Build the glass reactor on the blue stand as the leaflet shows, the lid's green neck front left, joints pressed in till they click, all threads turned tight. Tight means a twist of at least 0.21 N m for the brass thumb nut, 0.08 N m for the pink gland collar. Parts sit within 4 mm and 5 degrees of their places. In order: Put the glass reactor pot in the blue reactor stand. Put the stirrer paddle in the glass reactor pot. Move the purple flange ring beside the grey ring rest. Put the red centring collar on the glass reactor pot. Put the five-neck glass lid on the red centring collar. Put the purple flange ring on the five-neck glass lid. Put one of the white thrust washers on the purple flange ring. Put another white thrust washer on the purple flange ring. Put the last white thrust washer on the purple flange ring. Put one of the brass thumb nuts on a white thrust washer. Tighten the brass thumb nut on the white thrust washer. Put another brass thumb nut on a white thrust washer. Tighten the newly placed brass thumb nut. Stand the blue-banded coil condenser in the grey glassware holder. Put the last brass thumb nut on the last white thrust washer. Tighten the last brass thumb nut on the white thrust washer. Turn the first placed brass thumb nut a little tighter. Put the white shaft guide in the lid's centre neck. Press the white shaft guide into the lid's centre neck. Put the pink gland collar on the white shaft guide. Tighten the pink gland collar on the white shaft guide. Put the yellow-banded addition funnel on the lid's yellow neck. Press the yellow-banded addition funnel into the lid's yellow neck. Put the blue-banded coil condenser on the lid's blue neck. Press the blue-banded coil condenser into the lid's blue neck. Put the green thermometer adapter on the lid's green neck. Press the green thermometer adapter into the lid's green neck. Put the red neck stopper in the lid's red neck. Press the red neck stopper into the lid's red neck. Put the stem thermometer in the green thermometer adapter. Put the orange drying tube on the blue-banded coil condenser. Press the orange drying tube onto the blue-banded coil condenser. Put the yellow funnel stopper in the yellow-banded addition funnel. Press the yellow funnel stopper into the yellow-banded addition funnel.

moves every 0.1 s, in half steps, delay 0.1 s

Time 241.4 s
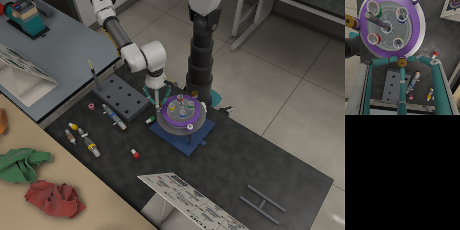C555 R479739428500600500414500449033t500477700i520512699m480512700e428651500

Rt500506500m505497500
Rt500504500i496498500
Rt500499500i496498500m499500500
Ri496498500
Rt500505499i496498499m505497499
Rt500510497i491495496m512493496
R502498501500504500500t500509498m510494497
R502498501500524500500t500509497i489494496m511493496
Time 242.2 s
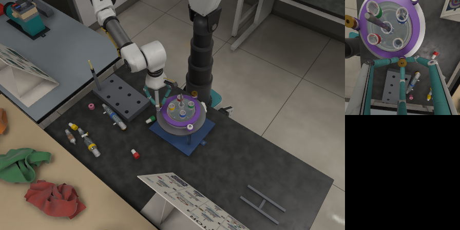C555 R479738428500600500414500449023t500482699i515508699m484510699e428651500

R502498500500550500500t500510497i487493495m513492495
R502498500500586500500t500511497i486493495m513491495
R502498500500618500500
R502498500500640500500e501520504
R502498500500650502500
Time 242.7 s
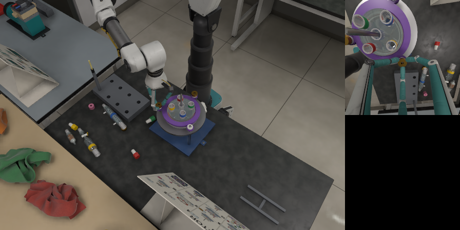C555 R479739428500600500400500494022t500482699i515508699m485510699e428653500

R502498501500652502500
R504498501500654502500
R504498501500654500500
R504498499500656500500
R504498499500656500500
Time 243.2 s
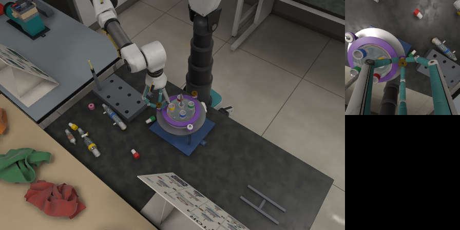C555 R479739429500600500444500583022t500483699i515508699m485510699e429656501

R504498499500656502500
R504498501500654502500
R504498499500654502500t500512496i483493494m515489494
R504498499500654500500t500513495i481492493m516488493
R504498499500652500500t500512496i483493494m514489494
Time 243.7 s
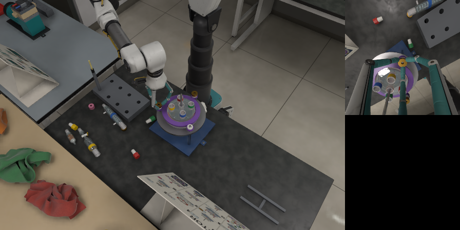C555 R479739429500600501544500590022t500483699i515508699m485510699e430660502

R504498499500632500500t500513496i481492493m516487494
R504496499500606502500t500515495i479491492m518486492e505522505
R504496499500568502500
Ri480492493m517486493
Ri480493493
